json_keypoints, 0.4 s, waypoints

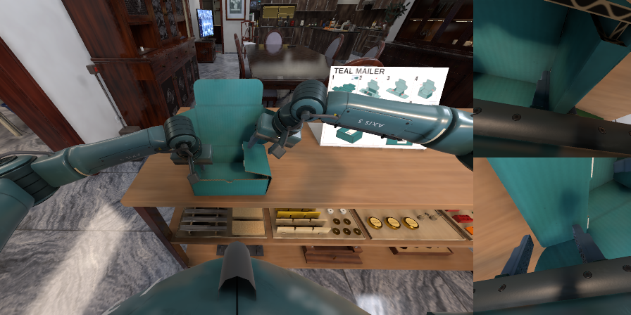R 499 -75 921, 41 31 -86, 0 94 34, 60. L 495 127 839, 41 0 -91, -1 100 0, 9. Base. Head 0 42. Camera 111 0 1224, 75 0 -67, 0 -100 0
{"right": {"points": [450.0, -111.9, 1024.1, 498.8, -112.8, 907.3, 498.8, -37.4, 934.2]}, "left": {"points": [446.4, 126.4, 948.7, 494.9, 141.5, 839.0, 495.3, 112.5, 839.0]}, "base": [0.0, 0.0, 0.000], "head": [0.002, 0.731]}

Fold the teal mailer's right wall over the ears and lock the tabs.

{"right": {"points": [451.7, -79.8, 999.7, 499.9, -102.0, 884.9, 499.5, -23.0, 897.4]}, "left": {"points": [447.3, 126.0, 938.6, 496.3, 139.0, 829.0, 496.4, 112.7, 829.1]}, "base": [0.0, 0.1, 0.000]}
